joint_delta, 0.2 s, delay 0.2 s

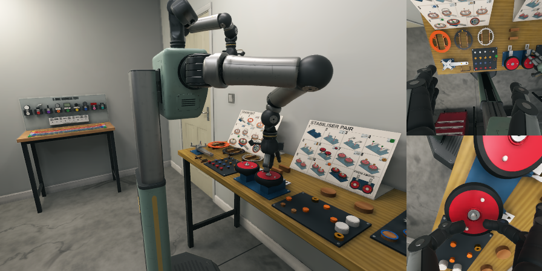R joints 88 52 -112 127 -72 -17 124, 377 -235 102, 2 -1 -100, 78 63 1, 27, tips 0 -23 129, 23 102 130, 0 21 131, -23 103 129. L joints -20 146 51 110 -82 54 -120, 431 224 529, 0 0 -100, 0 -100 0, 126, tips 0 76 145, 23 -74 147, 0 -74 147, -23 -74 147. Torso joints 871. Base. Camera -208 -980 495, 34 91 -24, 93 -36 -3

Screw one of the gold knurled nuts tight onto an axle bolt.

R523502497512492517511499t500501500i500501499m500500500r500499500 L501502499497498502497500 T498 B500500500
